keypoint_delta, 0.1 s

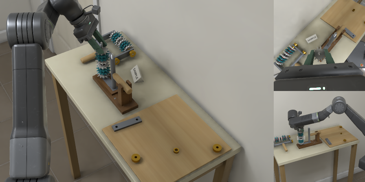R -132 932 1194, 53 84 -12, -21 0 -98, 35. Camera 1102, 0 70 72, 100 0 0

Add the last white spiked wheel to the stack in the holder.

R500500500502500516496500486
